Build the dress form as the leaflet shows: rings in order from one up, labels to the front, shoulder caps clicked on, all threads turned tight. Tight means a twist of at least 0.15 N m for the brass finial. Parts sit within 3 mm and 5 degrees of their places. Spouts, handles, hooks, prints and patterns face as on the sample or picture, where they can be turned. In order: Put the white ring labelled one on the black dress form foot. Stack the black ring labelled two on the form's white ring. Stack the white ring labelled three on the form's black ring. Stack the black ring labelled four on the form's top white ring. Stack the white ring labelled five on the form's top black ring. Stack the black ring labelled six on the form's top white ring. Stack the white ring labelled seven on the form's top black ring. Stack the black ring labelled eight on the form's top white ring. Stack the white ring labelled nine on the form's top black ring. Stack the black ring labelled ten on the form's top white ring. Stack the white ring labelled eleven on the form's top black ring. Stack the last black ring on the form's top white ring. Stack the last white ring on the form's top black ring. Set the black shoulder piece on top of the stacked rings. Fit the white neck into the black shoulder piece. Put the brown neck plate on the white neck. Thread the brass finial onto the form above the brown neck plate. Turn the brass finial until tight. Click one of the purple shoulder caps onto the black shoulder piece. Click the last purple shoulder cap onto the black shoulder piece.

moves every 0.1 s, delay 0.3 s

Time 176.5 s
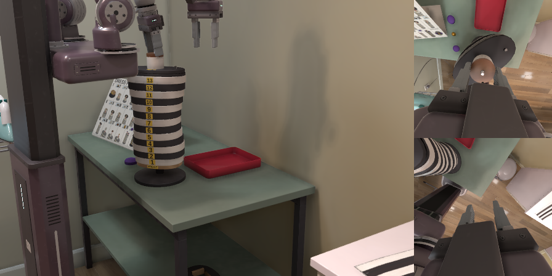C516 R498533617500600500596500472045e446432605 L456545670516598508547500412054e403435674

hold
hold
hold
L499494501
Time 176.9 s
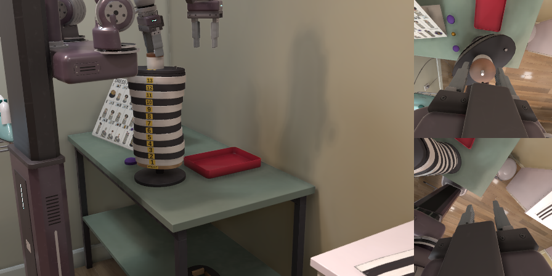C516 R498533617500600500596500472045e446432605 L456545670516598508548500412072e403436674

L499486501
L497481510500495501476
L494480526499486502500
L490488542498478503500
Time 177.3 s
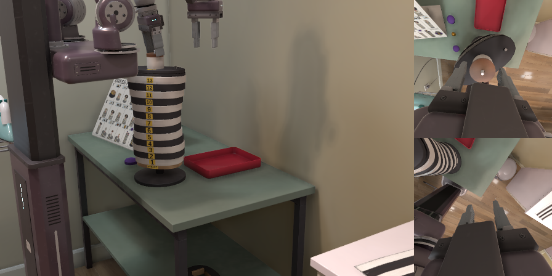C516 R498533617500600500596500472045e446432605 L456543670516598508547500412072e403435674

L488501553497472503500
L487515557497469504500
L487526556497469504500
L488534552497471503500
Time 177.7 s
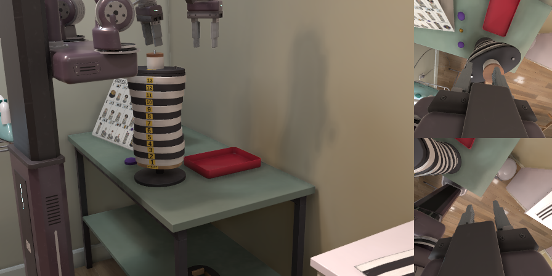C516 R498533617500600500596500472045e446432605 L453537682511599509566499425048e397433678

L489540548498474502500
L490544544498476501500
L490546541498477501500
L490549537498479501500
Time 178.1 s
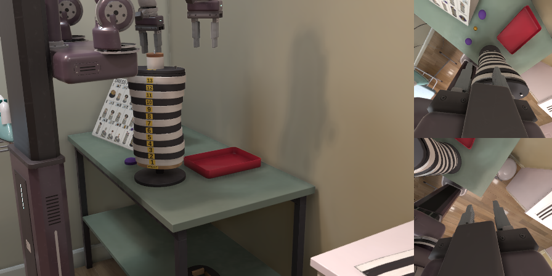C516 R498533617500600500596500472045e446432605 L449549705503600505591500459048e405436686

L492553532499482500500
L494557523500487500500
L496560514500492500500
L496562507500495499500
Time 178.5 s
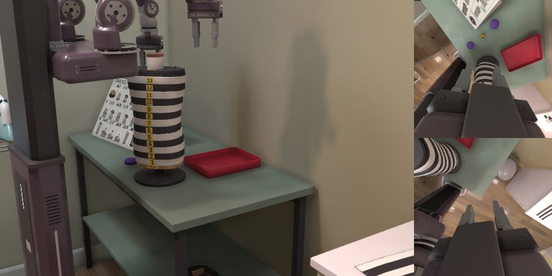C516 R498533617500600500596500472045e446432605 L445569721500600501599500489048e418448702

L497563504501497499500
L497563502
L498562502501499499500
L498562502500498499500
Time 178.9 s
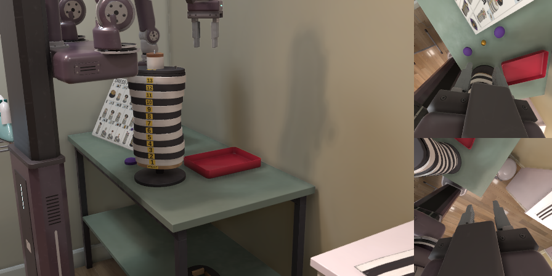C516 R498533617500600500596500472045e446432605 L444594727499600500600501501048e429467715

L498562502
L498557501501499499500
L498549501501499499500
L498538501
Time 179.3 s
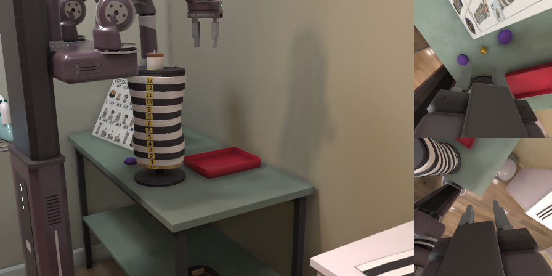C516 R498533617500600500596500472045e446432605 L444621728499600500600501503048e435492721

Re501499500 L499527500e501528502
L499516500e502516502
Le501507501
L500501500500499499500
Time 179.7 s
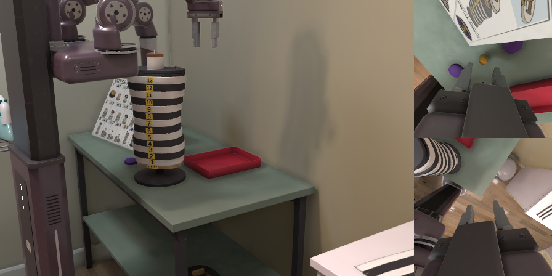C516 R498533617500600500596500472045e446432605 L443640729499600500600501504048e436512722

hold
L499499499500500500500
hold
L499503499
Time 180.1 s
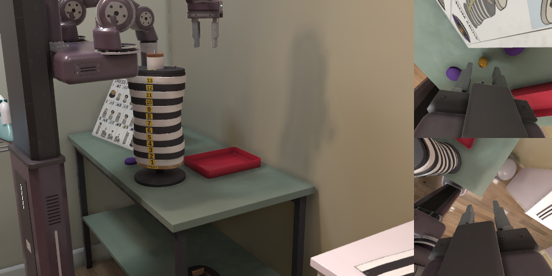C516 R498533617500600500596500472045e446433605 L443643729500600500600500505048e436517723

L500509498
L500517497
L500523498
L499523499
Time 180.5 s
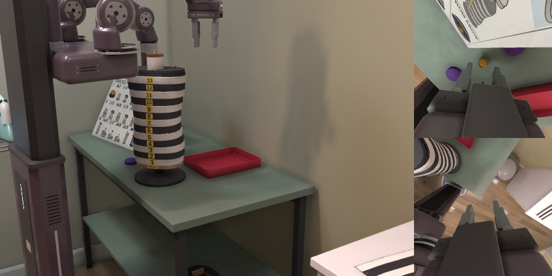C516 R498533617500600500596500472045e446433605 L443644729500600500600500504048e436517723

L499518499e494519495
L500511500e493513494
Le495507496
L500501500500500499460
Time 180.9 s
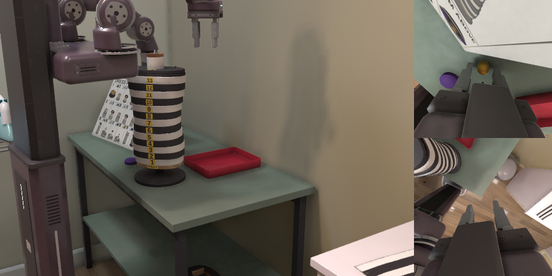C516 R498533617500600500596500472045e446433605 L443653728499600500600501504048e436526722

L500500500500500500460
L499500499500500500467
hold
L499494500
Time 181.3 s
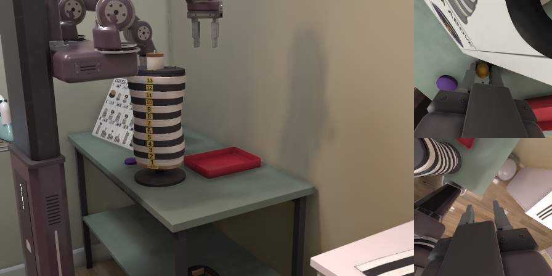C516 R498533617500600500596500472045e446432605 L444655728500600500600500504027e434529720

Re500501500 L499485500e498486499
Re500502500 L500471500e499472499
Re500502500 L500456499e501457500
L500444499
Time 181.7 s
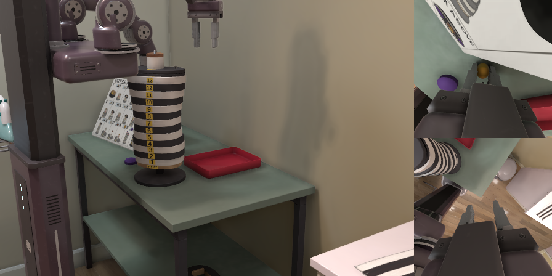C516 R498533617500600500596500472045e446432605 L444654728500600500600500504027e434529721

L499437500
L499435500
L499435500
L500434500
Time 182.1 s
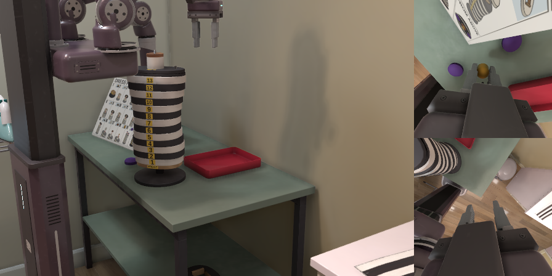C516 R498533617500600500596500472045e446433605 L444635728501600501600499504027e434512720

L499434499
L499434499
L500435499
L501435496499498501500
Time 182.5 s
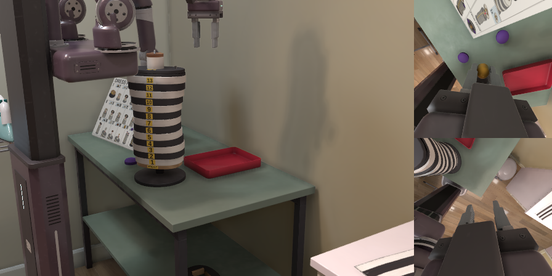C516 R498533617500600500596500472045e446433605 L444607728501600501600499504027e431486718

L501435490500495501500
L502438481500490501500
L503442471499486501500
L505446463499482500500
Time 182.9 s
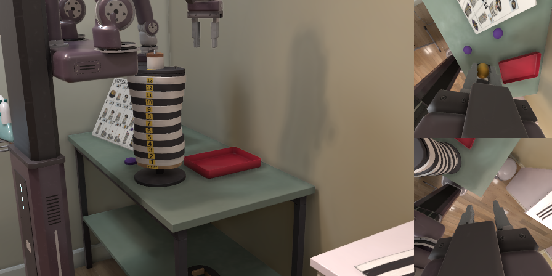C516 R498533617500600500596500472045e446433605 L444580727500600500600500506027e422462711

L506449458499480500500
L506453455499478501500
L507458451499476501500
L508464446499473500500
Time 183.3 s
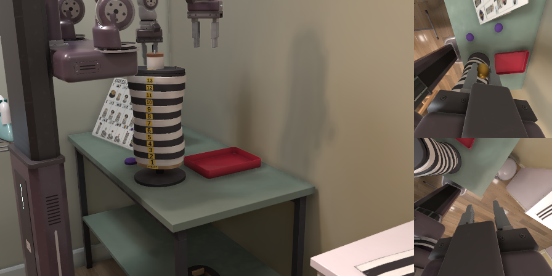C516 R498533617500600500596500472045e446433605 L446557714501600501596499528027e411445697

L509471442499471500500
L508479444499472500500
L507486449499475500500
L506492459499480500500
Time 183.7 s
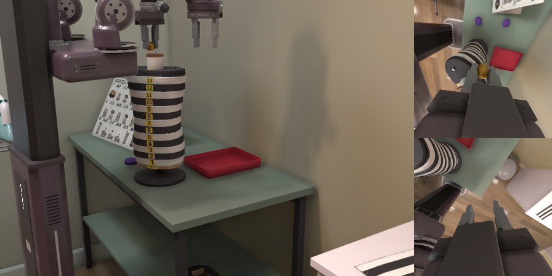C516 R498533617500600500596500472045e446433605 L449540693500600501580499560027e401436684

L504496471499486500500
L502498483499491500500
hold
hold
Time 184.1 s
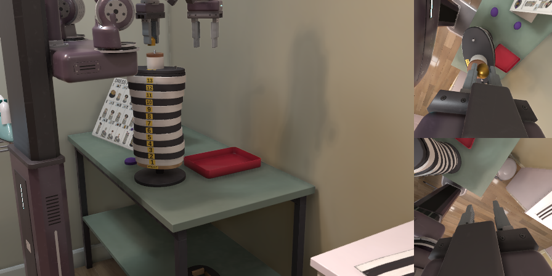C516 R498533617500600500596500472045e446433605 L453535674500600501557499582027e399435678

L499499500
hold
L502499499
L506500497
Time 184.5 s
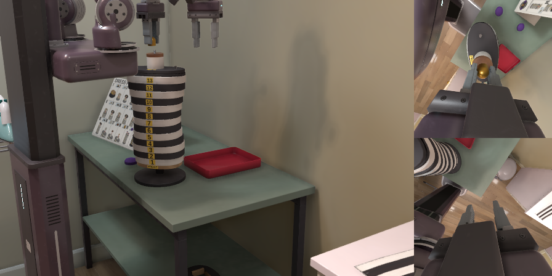C516 R498533617500600500596500472045e446433605 L453535671500600500552500585027e400435677

L507502496
Re500501500 L504504497e509499498
L501505499
L499506500
L498507501
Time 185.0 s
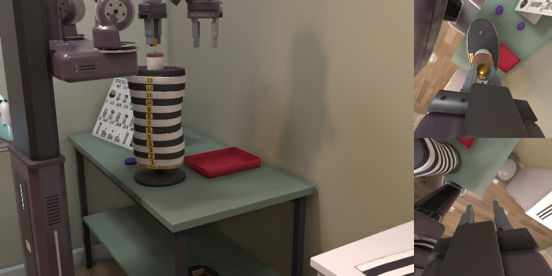C516 R498533617500600500596500472045e446433605 L455536670500600500552500585027e402435676

L499506501
L499504500
hold
L499500500
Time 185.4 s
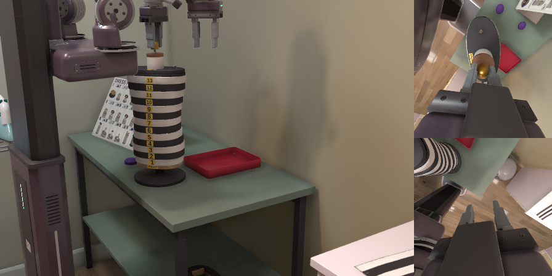C516 R498533617500600500596500472045e446433605 L455539670500600500552500585027e405435676

hold
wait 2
L499502501
L499505501500502500500
L499504501500514500500
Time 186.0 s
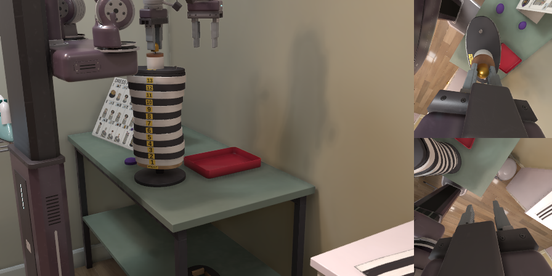C516 R498533617500600500596500472045e446433605 L456540670500600500552500585027e405436676

L499502500500528500500
L499502500500542500500
L499502501499552500500
L500502501499556500500
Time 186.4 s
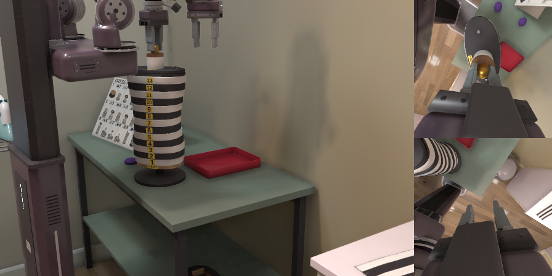C516 R498533617500600500596500472045e446433605 L455541670500600500563500578027e406436676

L500502500499557500500
L499502500500558500500
L499502501499558500500
L499502501499557501500
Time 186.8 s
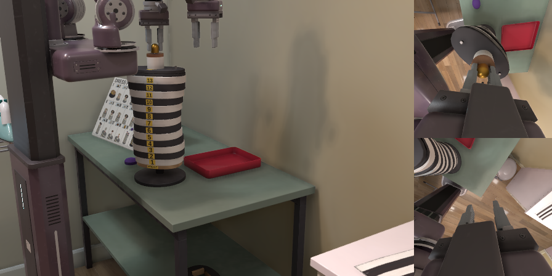C516 R498533617500600500596500472045e446433605 L456541670500600500599500515027e406436676

L499502500500557501500
L499502500500558500500
L499502501499558500500
L500502501499558501500
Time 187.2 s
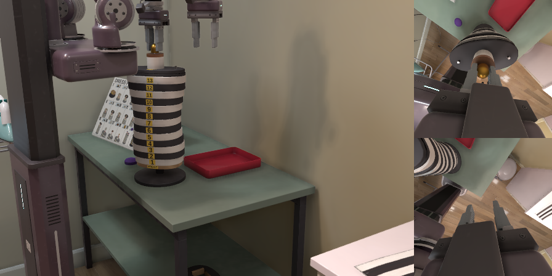C516 R498533617500600500596500472045e446433605 L456541670500600500578500438027e406436676

L500502500500557501500
L499502500500557500500
L499502500499558500500
L500502501499558501500
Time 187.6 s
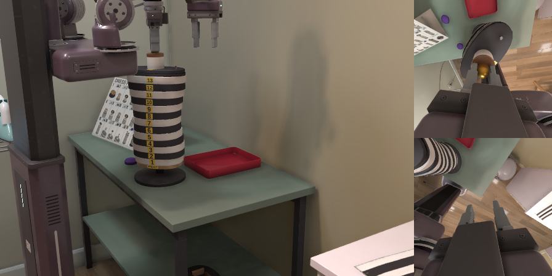C516 R498533617500600500596500472045e446433605 L456541670500600500506500400027e406436676

L500502500500557501500
L499502500500557500500
L499502500499558500500
L499502500499558501500
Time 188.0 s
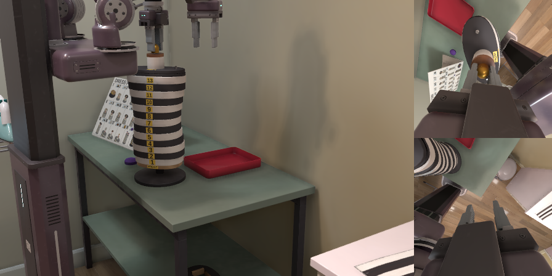C516 R498533617500600500596500472045e446433605 L456541670500600500431500428027e406436676

L499502500500557501500
L499502500500557501500
L499502500500558501500
L499502501500558501500
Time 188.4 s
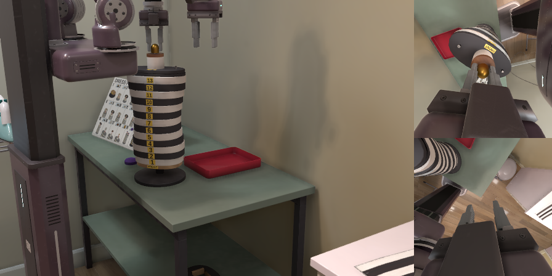C516 R498533617500600500596500472045e446433605 L456541670501600500400501502027e406436676

L499502501500556501500
L499502500500549501500
L499502500500540501500
L499502501500528500500
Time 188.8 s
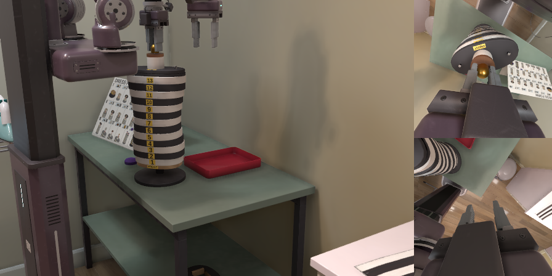C516 R498533617500600500596500472045e446433605 L456541670501600500434500575027e406436676

L499502501500517500500
L499502500500509500500
hold
hold
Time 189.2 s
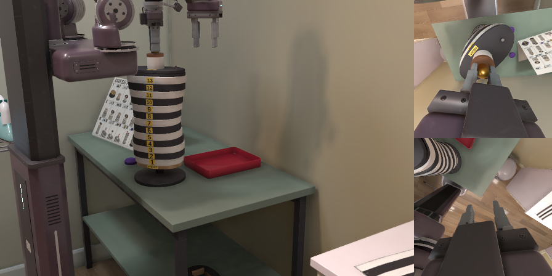C516 R498533617500600500596500472045e446433605 L456541670500600500478500598027e406436676

L499501501
L499500501500500501513
hold
L499499500500500500500
L499499500
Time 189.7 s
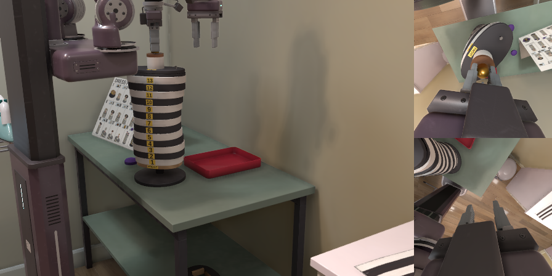C516 R498533617500600500596500472045e446433605 L456541670500600500483500599027e406436676

L499499500500498500500
L499499501500486500500
L499499501500472500500
L500500501500458499500
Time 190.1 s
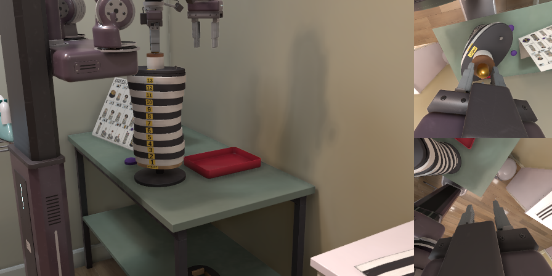C516 R498533617500600500596500472045e446433605 L456541670500600500483500599040e406436676

L499500500501449500500
L499499500501445500500
L499499500501444500500
L499500500500443500500
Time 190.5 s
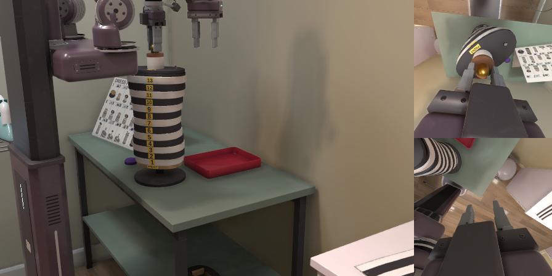C516 R498533617500600500596500472045e446433605 L456541670500600500449500586040e406436676

L499500500500443500500
L499500501500444500500
L499499501501444500500
L499499500501443500500
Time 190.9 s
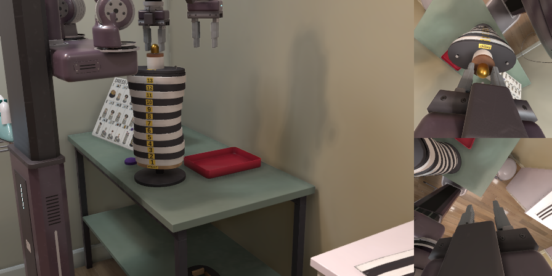C516 R498533617500600500596500472045e446433605 L456541670500600500402500522040e406436676

L499500500501443500500
L499500500500444500500
L499499500500444499500
L499499500500443499500
